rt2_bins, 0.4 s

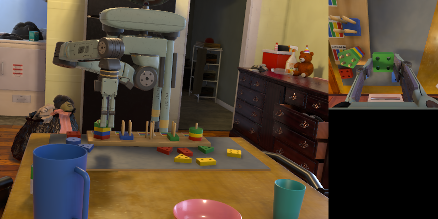R 665 -172 119, 1 -1 -100, 100 6 1, 50. Base. Camera 2036 -239 451, -96 19 -20, 17 98 8

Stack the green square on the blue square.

0 70 173 135 129 129 126 167 128 128 128
